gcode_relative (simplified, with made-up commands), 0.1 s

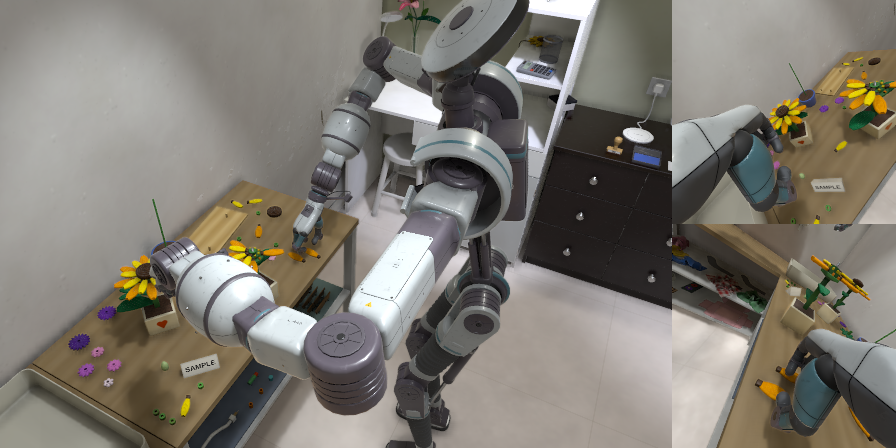R 486 -114 28, 0 2 -100, 38 92 2, 18, tips 24 31 133, 25 85 135, 9 54 93. L 602 439 303, 0 0 -100, -87 49 0, 14, tips 24 -34 133, 26 -82 135, 9 -54 93. Base. Camera -27 1146 1271, 24 -73 -64, -95 -31 0

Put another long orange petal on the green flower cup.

T1 G91 G1 X-0.3 Y-1.0 Z-6.6 A0.0 B0.0 C0.2 S17.8
